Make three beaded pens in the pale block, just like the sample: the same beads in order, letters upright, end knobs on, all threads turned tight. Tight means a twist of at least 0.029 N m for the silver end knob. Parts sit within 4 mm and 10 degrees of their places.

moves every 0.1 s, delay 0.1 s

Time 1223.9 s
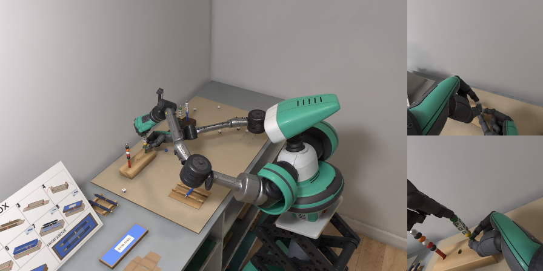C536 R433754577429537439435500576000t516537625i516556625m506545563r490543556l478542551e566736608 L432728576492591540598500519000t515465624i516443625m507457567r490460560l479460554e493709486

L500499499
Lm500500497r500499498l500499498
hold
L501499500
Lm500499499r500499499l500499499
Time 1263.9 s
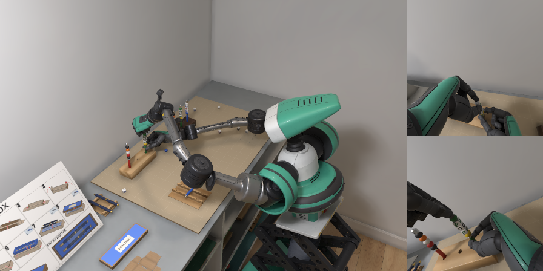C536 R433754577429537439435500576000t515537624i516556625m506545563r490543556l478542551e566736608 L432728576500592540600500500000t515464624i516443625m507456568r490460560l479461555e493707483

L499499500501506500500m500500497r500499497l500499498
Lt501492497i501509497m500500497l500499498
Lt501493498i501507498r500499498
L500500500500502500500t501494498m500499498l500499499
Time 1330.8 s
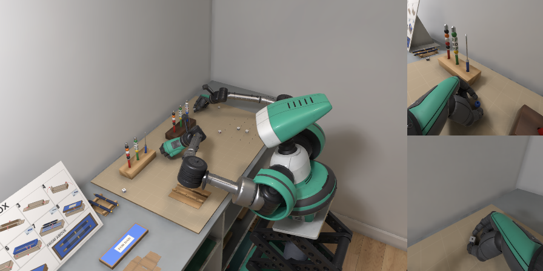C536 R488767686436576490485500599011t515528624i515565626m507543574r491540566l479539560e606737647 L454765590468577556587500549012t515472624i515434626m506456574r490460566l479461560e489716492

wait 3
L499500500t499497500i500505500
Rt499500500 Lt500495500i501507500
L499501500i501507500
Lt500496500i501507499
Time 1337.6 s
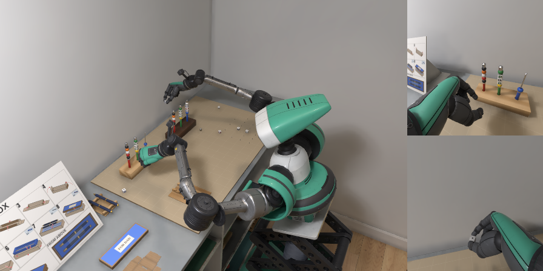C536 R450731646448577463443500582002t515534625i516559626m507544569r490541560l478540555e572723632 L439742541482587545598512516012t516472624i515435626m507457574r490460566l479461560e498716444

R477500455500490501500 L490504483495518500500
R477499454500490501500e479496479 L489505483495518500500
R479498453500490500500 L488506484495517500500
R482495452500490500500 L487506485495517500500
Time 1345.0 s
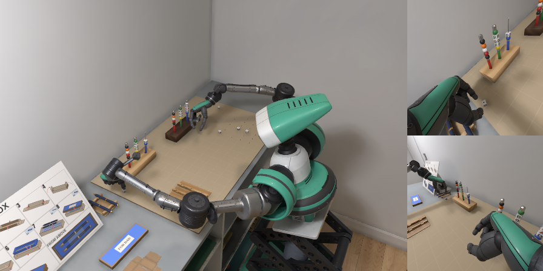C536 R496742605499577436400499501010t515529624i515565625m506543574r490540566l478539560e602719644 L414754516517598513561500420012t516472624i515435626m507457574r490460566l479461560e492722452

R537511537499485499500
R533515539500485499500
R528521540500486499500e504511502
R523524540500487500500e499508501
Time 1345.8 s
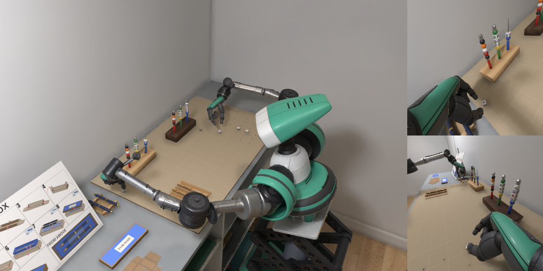C536 R520757636522577440406500465010t515529624i515565625m506543574r490540566l479539560e610729647 L414754516517598513561500420012t516472624i515435626m507457574r490460566l479461560e492723452

R504506509
R501502503501499500500
hold
hold
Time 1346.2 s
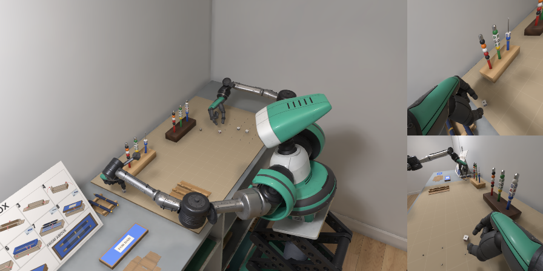C536 R521759639525577441408500462010t515529624i515565625m506543574r490540566l479539560e607730647 L414754516517598513561500420012t516472624i515435626m507457574r490460566l479461560e492723452

hold
R500504491 L501508505
R499509483 L501516509
R499513483 L501520509
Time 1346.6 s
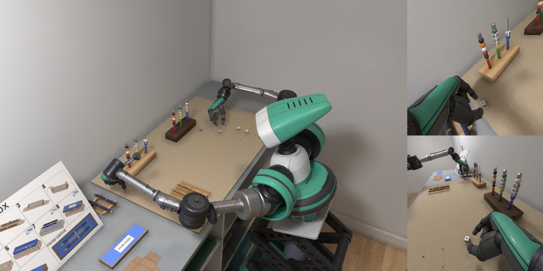C536 R521760636525577441408500461010t515529624i515565625m506543574r490540566l479539560e608730647 L415756518517598513561500420012t516472624i515435626m507457574r490460566l479461560e492723452

R500514487 L501519506
R501513492 L501516503
R502510496e504500500 L501511501
R501506498 L501505500
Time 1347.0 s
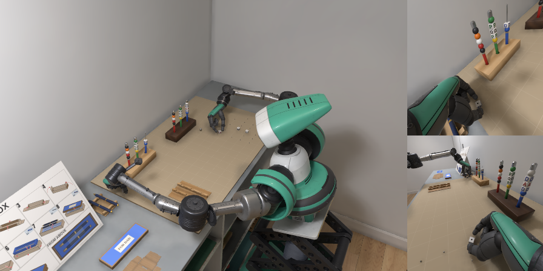C536 R521766631525577441408500461010t515529624i515565625m506543574r490540566l479539560e610732647 L415764520517598513561500420012t516472624i515435626m507457574r490460566l479461560e491726452

L501501500
hold
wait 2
R501500499t499505500i500496500
R501500499499501500500
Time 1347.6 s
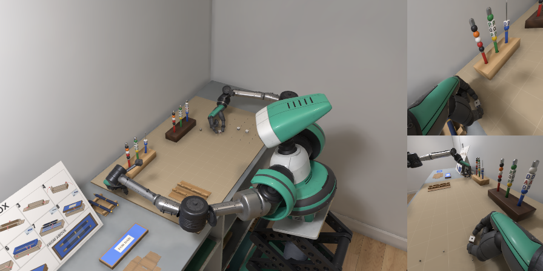C536 R521767631525577441408500462011t516528624i515565625m506543574r490540566l479539560e611732647 L415765520517598513561500420012t516472624i515435626m507457574r490460566l479461560e491726451

hold
R500500500500500500500t500506499i501496500
Rt499506499i500496500
R500498499 L500500500
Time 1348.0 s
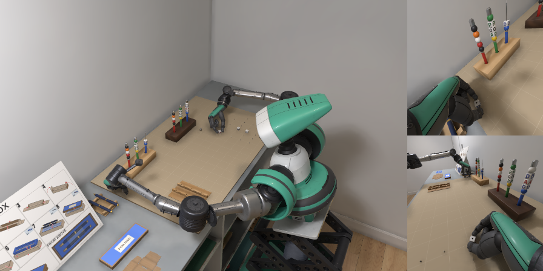C536 R521767631525576440407500462005t516532625i516561625m506543574r490540566l479539560e611732647 L415765520517598513561500420012t516472624i515435626m507457574r490460566l479461560e491726451

R500490499t500502499i500498499
R498482498500501500500t501505498i501494498m500500498r500501498l500500498
R490479491500504500500t501503499i501496499m500500497r500500497
R481480482500506500500t501504499l500500497
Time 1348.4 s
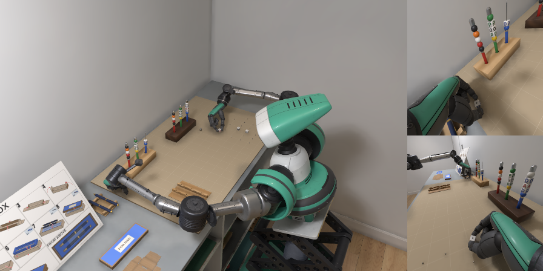C536 R521763631524576440407500463003t515534624i516560625m506543574r490540566l479539559e611731647 L415765520517598513561500420012t516472624i515435626m507457574r490460566l479461560e491726451

R473480475500509500500m500500497r500500497
R468480471500511501500m500500497l500501498e489489498
R466480469500512501500e487487497
R466480468500513500500t500505499i500496498m500500498r499501498l500501498e485486496
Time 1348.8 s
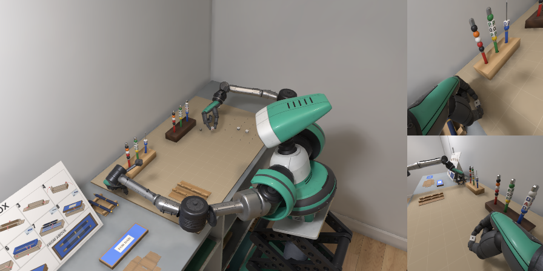C536 R509754621517577438403500474003t516534624i516560626m506544570r490540562l479539556e607728647 L415765520517598513561500420012t516472624i515435626m507457574r490460566l479461560e491727451

R466480468500513500500i500495498m500500498e483486495
R465479468500513501500t501506498i501494498m500500497r500501498l500500498e481484493 Le501495500
R465480468500513501500t501507498i501493498m500500497r500501498l500500498e478481491
R465479468500513501500t501508498m500500497r500501498l500501498e478479489
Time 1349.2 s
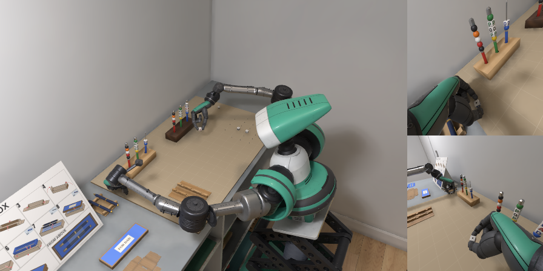C536 R494746607505577436400501493002t515534624i516559625m506544568r490541560l478541554e599721644 L415765520517598513561500420012t516472624i515435626m507457574r490460566l479461560e491726451

R465481469500513500500m500500497r500501498l500501498e475480486 L501501500499500500500
R464480470500513500500i501493498m500501498r500501498e474478483 L500500500
R462481472500513501500m500501498r500501498e473476479
R459480476500513501500e471475474
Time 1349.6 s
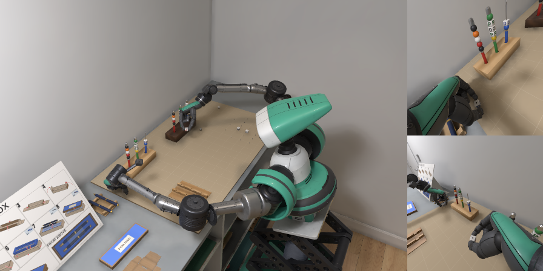C536 R480738595495577436400501509002t516535624i516559625m506544564r490542558l478541552e588712638 L415765520517598512561499420012t516472624i515435626m507457574r490460566l479461560e491725452

R457482481500513501500
R454484486501514501500
R453486491501513500500
R454487495500512500500
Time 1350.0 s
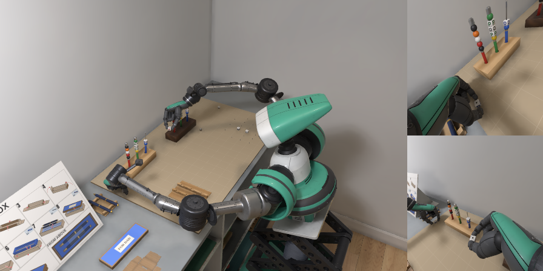C536 R459730585481577438405500530002t516535624i516559625m506545563r490543556l478541552e574704626 L415765520517598512561499420012t516472624i515435626m507457574r490460566l479461560e491725452

R459490498500511501500
R465491499500510501500
R473493500501508501500
R481495500501506501500
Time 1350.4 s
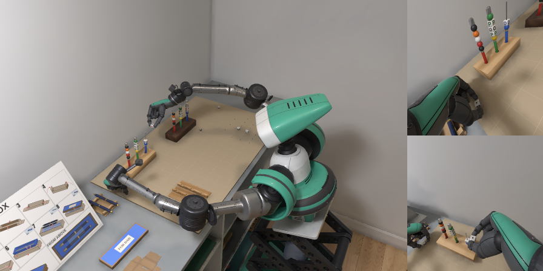C536 R440725583472576442410501544002t516535624i516559625m506545563r490543556l478541552e560705611 L415765520517598512561499421011t516472624i515435626m507457574r490460566l479461560e491725452

R490498501
Rt501506498i501494498l500500499
R500499501500501500500t500503499i500496499m500500501r500500501l501500500
Rm500499503r500499502l501499502
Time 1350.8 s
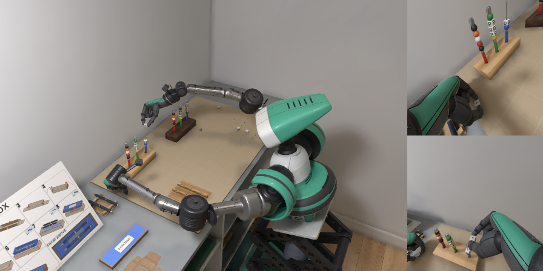C536 R435724583469577444412500548002t516535624i516559625m506545563r490543556l478541551e555706604 L415765520517598512561499420011t516472624i515435626m507457574r490460566l479461560e491725452

Rr500499503
Rm500499503l500499502
hold
hold
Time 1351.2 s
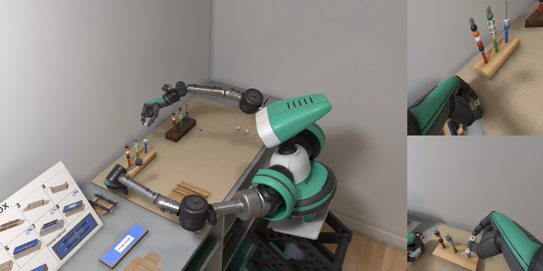C536 R435724583469577444413500549002t516534624i516560625m507544566r490542559l478540553e555706604 L415765520517598512561499420011t516472624i515435626m507457574r490460566l479461560e491725452

R499504491500501500500
R499508483500503500500e502494497
R499510485e502494497
R499510493
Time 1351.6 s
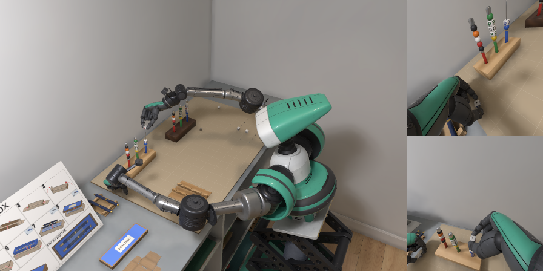C536 R435726579467577445414500551002t515534624i516560625m507544567r490542559l478540554e555705603 L415765520517598512561499420011t516472624i515435626m507457574r490460566l479461560e491725452

R499511497
R499512499
R499516500
R499520499
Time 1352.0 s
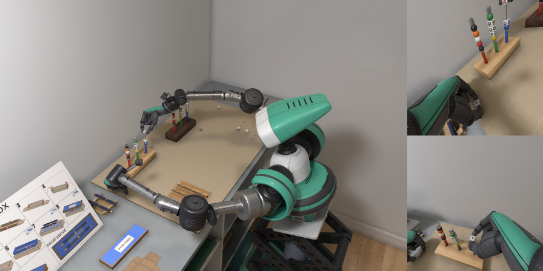C536 R434731578467577445414500551002t515534624i516560625m507544567r490542559l478540554e555705604 L415765520517598512561499420011t516472624i515435626m507457574r490460566l479461560e491725452

R499520499
R499516499
R499508500
hold
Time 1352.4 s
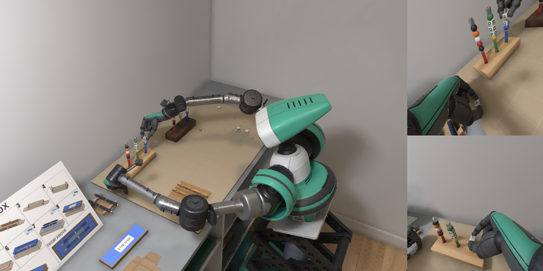C536 R433739577467577445414500551002t515534624i516560625m507544567r490542559l478540554e555708605 L415765520517598512561499420011t516472624i515435626m507457574r490460566l479461560e491725452

hold
hold
Rt500502500i500498500 Lt500495500i501507500
R501500500499500501500t499500500i500499500 L500500501500500501500
Rt500499500i500501500 L499500501i501507500
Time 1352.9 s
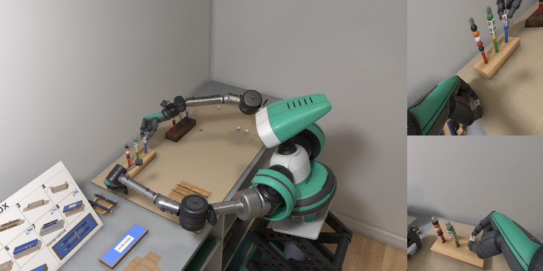C536 R433739577467577445414500551003t515534624i515560626m507544567r490542559l478540554e555708605 L415765520517598512561499421008t516470624i515437626m507457574r490460566l479461560e491725452

R501498502500500500500t500498500i500502500 L500500500500500500500t500496500i501507500
R503492506t501498500i500503500 Lt499500500i500503499
R508486511t500497500i499503500 L500499500t500495499i501506498m500500499r500500499l500500499
R515482519t500497500i499503500m500500502r500500502l500500502e515486513 L501491500t500491497i501510496m500500497r500500497l500500497
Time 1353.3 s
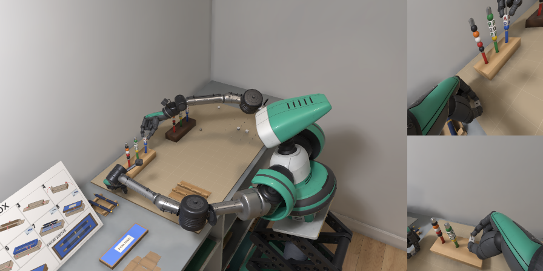C536 R434738579467576445414500551006t515532624i516562626m507544567r490542559l478540554e556708607 L414765520516598512561500420004t515468625i516442626m507457574r490460566l479461560e491725452

R521480526500501500500t500497500m500499504r500500503l500500503e521484519 L502480502t501490497i502508497l501500497
R532479528t500498500m500498504l500500503e531481526 L507471507500498500500t501490497i502509497m500500497r500500497
R540480527500501500500i500501500m500499504r500500502e539481530 L512466512500496500500m500500497r500500497l501499497
R544481527r500500502l500500502 L517461516500494500500m500500497
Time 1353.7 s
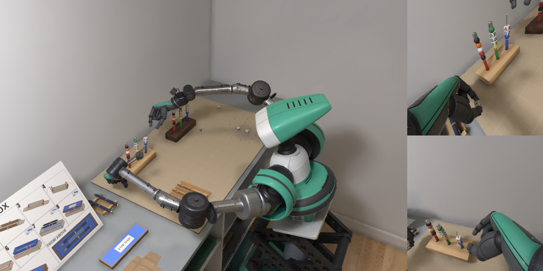C536 R445729590466576445415500552010t515529624i515565626m507542571r490542562l478540557e565701615 L416756522516598512562500422002t515467624i517443626m507457570r491460563l479461557e492723452

R545481526500501499500 L520457520500493500500m500500497r499500497
R545482527500502499500m500501501r500500502 L522456522500492500500m500500497r499500497l500500498
R544484529m500501501r500499501l501500501e543494520 L522455522500492500500
R543489532500501499500r500499501e542501520 L521456523500493500500m500500497r500499497l500500498
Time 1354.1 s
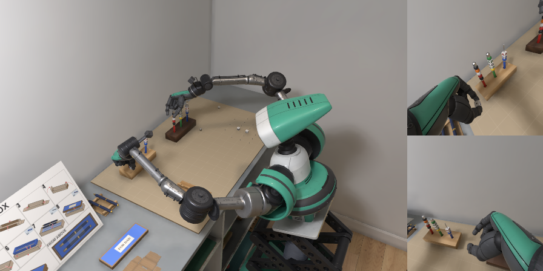C536 R464721602464576446416499555011t515528624i515566626m507543573r490542564l478540558e584695627 L425738531514598514571500429002t515467624i517442626m507456567r490460559l479460554e494716452

R541495535500501499500m499501501r500499501e539513523 L519458527500493500500
R538503539500501499500l500499501e535520523 L515465535500492500500
R534511542500501499500r500499501e533520519 L509474542500490500500t502491498m500499498r500499499l500499499
R530516543500501499500 L500486547500491500500
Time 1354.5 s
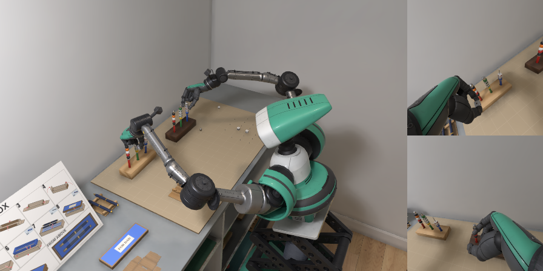C536 R482720617463576447418500557011t515528624i515566626m506543574r490541565l479539559e602699636 L432721544513598516579500438002t515467624i517442626m507456564r490459557l479460552e495707458

R527520543500501499500 L494498548500492500500
R526522543500502499500 L491506544500493500500r500498499l500499499
R525522543 L491508537500494500500e501496538
R526521543501501500500 L492507527500496501500
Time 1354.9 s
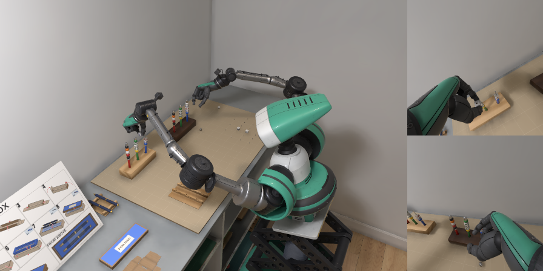C536 R494729636462576448419500559011t515528624i515566626m506544574r490540566l478539560e614709642 L430720564512598517585499448003t516467624i517442626m507455563r490458556l478459551e494702477

R527521543500501500500e521516504 L495503518500497501500
R527521542500502500500 L497502509
R526520542
R526521543500502499500
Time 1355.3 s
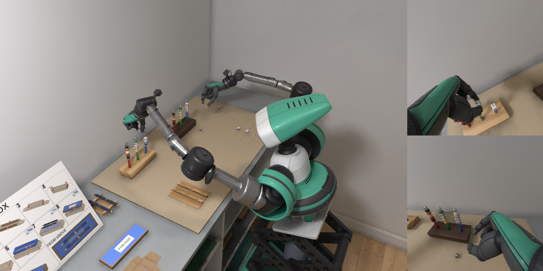C536 R505738655461576449420500560011t515528624i515566626m506544574r490540566l478539560e624717644 L428722571511598517587499451003t516467624i517442626m507455563r490457556l478458551e494702488

R526521542
R526521542501501500500
R526521543501502500500
R525521542e504506499
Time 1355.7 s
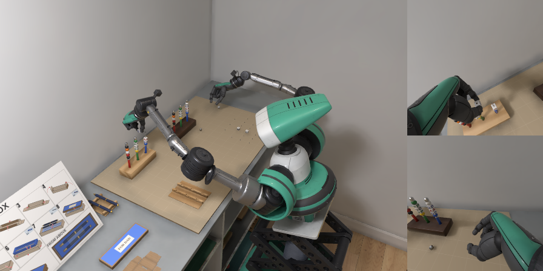C536 R516748674460577450422500562011t515528624i515566626m506544574r490540566l478539560e629724645 L428722571510598517587499451003t516467624i517442626m507455563r490457556l478458551e494702487

R525520540500502500500e500503501
R522517536
R519515531
R514511523500501499500
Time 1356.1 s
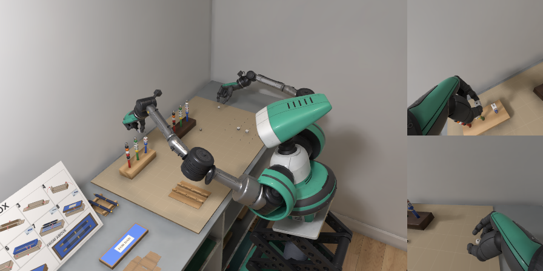C536 R527756691459576451423500564011t515528624i515566626m506544574r490540566l478539560e630727645 L428722571510598517587499451003t516467624i517442626m507455563r490457556l478458551e494702487

R510508516
R505504508
hold
R500499500
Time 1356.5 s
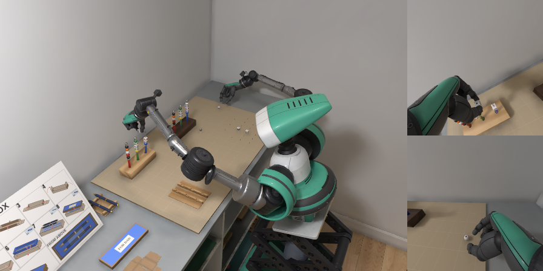C536 R530759697459577451424500564011t515528624i515566626m506544574r490540566l478539560e628728646 L428722571510598517587499451003t516467624i517442626m507455563r490457556l478458551e494702487

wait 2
R492503497 L506502507501499500500
R485507494 L511504513501497500500
R484512493 L512506515500497500500
R488514495500501501500 L510506513500498500500
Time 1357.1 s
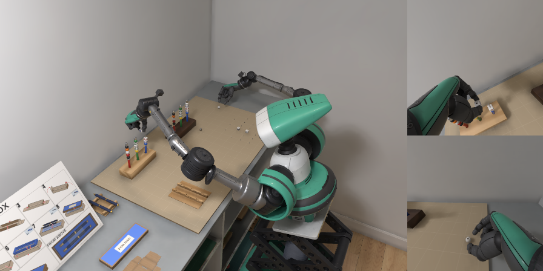C536 R528760696459577451424500564011t515528624i515566626m506544574r490540566l478539560e626728646 L430723573510598518588500452003t516467624i517442626m507455563r490457556l478458551e494702487

R493513496 L507507508500499500500
R497509497 L503508502
R499505498 L500509500
L499509499t502491497i500509497
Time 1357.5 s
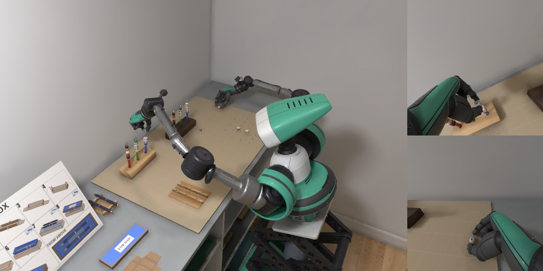C536 R523766694458576451424500565011t515528624i515566626m506544574r490540566l478539560e625729646 L433726578509598518589500455003t516467624i517442626m507455563r490457556l478458551e494702488

L499510499
L499511499
L499507499
Rt499500500 L500502500
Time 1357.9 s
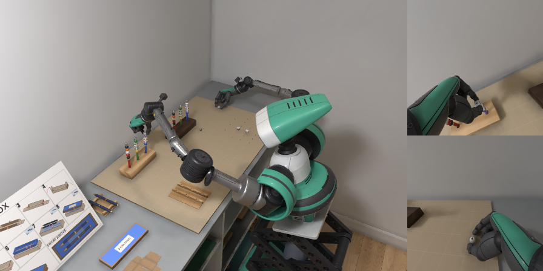C536 R523767694458576451424500565011t516528624i515566626m506544574r490540566l478539560e625729646 L433731577510598518589500455003t517467624i516442626m507455563r490457556l478458551e493704486

hold
hold
hold
Rt499505500i500494500 Lt500495499i501505499
Rt500505500 L501500500499500500500t499500500i500501500
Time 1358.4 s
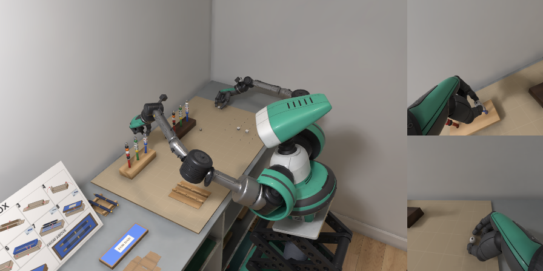C536 R523767694458576451424500565011t515528624i515566626m506544574r490540566l478539560e626729646 L433731577510598518589500455003t517467624i516442626m507455563r490457556l478458551e493704486

Rt500505500i501493500 Lt500501500i500499500
Rt500505500i501493500 L499498499500500500500t500502500i500499500
R500500500t500505500i501493500 L497493494t501502500i500498500
R500499500t500504498i501495498 L495488489t500503500i499497500
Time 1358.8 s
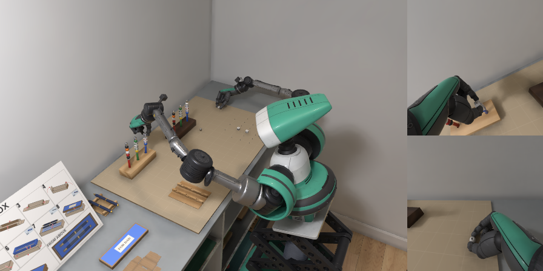C536 R523767694458576451424500565004t516532625i516559627m506544574r490540566l478539560e626729646 L432731577510598518589499455006t517469624i516441626m507455563r490457556l478458551e493704487

R500492499t500508497i501492496m500500497r500500497l501500497 L495485482501499500500t499504500i499494499m500500503r500502504l500501503e502494488
R499483497t500507497i501494497 L499487477502499500500t498502500m500501504e502493479
R494476488t500505499i500497499r500500497 L517497482504497499500m499501508r500502507l501502506
R490474478t501505499m501500497r500500497l500501498e505492499 L536511490505496497500r500500504l501501503
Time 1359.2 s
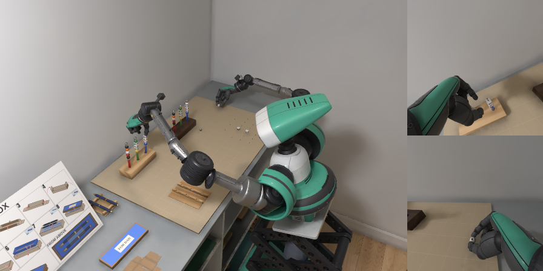C536 R523762693458576451424500565003t515533624i516557625m506544572r490540563l479539557e626728646 L432726569509597520590501456011t516472624i515435625m507456566r490459559l478459553e494702481

R485472469r500501498e506490496 L545516495506495497500r500500504
R483472463m500500497e505490497 L547517496507495497500m500500502l500500502
R482474460e502490498 L548519497507495497500m500500502r499500502
R480472460 L546518497507495496500i500501500m500500502r499500502
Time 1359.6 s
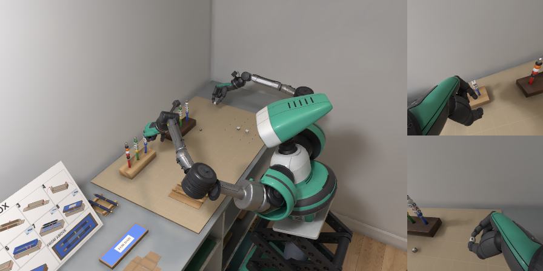C536 R516750679458577451424500565003t515533624i516558626m506544569r490541561l479540556e628725645 L451733568511595531593502463012t515472624i515434625m506457571r490459564l479461557e496701465

R480471460i501495498r499501499l500500499 L545517497506495496500m500500502l500500502
R481471460t501507498i501493498m500500499 L544516497506496497500m500499502r500501501
R481471460t501508498i501493498m500500498r500501498l500501498 L539514497505497498500
R481471460t501507498i501494498 L532512497504497498500
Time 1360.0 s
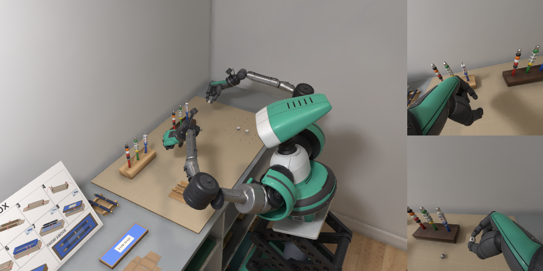C536 R507738662458577451424500565003t515533624i516558626m506544568r490541560l478540555e627720645 L470740567512591541595501470011t515472624i515434625m506457573r490459566l478461559e498703455

R481472460 L523509498503497498500e499507494
R481473460 L517506499502498498500
R480473460t501506499i500496499 L509504499
R478474460m500500501r500500501l501499501
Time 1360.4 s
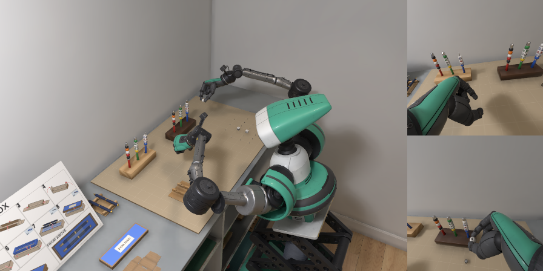C536 R499726644458577451424500565003t515533624i516558625m506544566r490542559l478541553e621713643 L480744566512588545596500474012t515472624i515434625m506456574r490460566l478461559e498706452

R475478459
R471484460t501505499i501494499e473479490
R467490462e470478487
R464495463
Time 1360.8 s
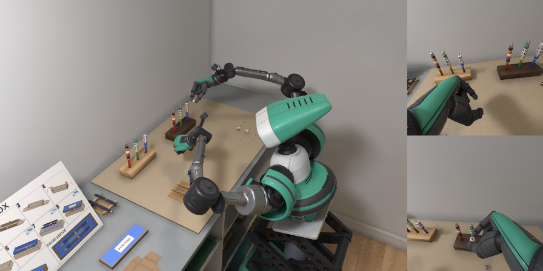C536 R487718627458577451424500565003t515533625i516559626m506544567r490542560l479540554e611704640 L480744566512588545596500474012t515472624i515434625m506456574r490460566l478461559e498705452

R462501464
R461504466
R461505467500500501500e463490480
R461506467t501507498i501493498e463491477
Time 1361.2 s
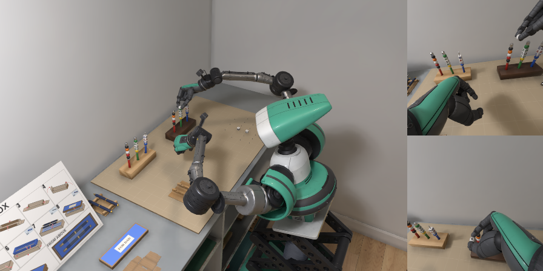C536 R472718613459577451424500565003t516533625i516558626m506544567r490542560l479540554e595698633 L480744566512589545596500474012t515472624i515434625m506456574r490460566l478461559e498705452

R461505467i501493497m500500499r499500499l500501499e461495475 L501499500
R461505467t501510497i501490497r499500498e461498473
R461505467i501491497m500500498l500501498
R463505469r500501498
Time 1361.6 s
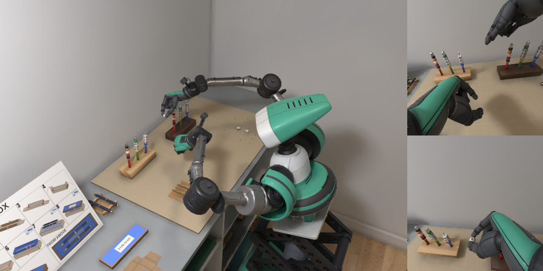C536 R453721597459577451424500565002t516534625i516558626m506544567r490542559l479541554e578696623 L480744566512589545596500474012t515472624i515434625m506456574r490460566l478461559e498705452

R467505473m500500498
R473504477
R479502483
R485501488
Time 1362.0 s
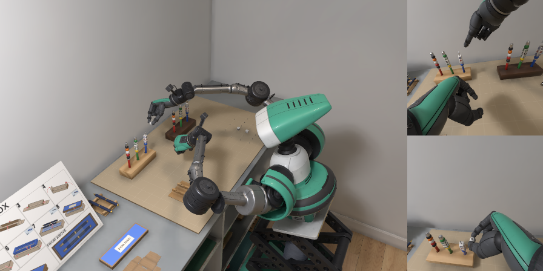C536 R439723585459577451424500565002t516534625i516558626m506544565r490542558l479541552e563699610 L480744566512589545596500474012t515472624i515434625m506456574r490460566l478461559e498705452

R493500494t501508498i501492498
Rt501507498i501493498
R500499501t501506498i501494498m500500502r500499501l500499501
Rr500499502l500499502
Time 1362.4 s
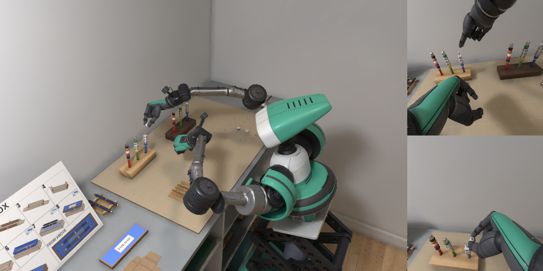C536 R436723583458576451424500565002t516534625i516558626m506544565r490542558l479541552e559701606 L480744566512588545596500473012t515472624i515434625m506456574r490460566l478461559e498705452

Rm500500503
hold
R501500500
hold
hold
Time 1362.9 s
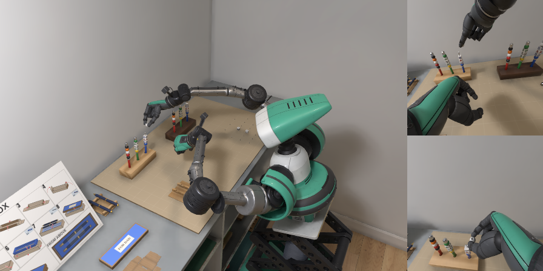C536 R436724583458576451424500565003t516533624i516558626m506544568r490541560l478540554e559701606 L480744566512588545596500474012t515472624i515434625m506456574r490460566l478461559e498705452

R497504493
R494509487
R494511487e494501491
R496510492
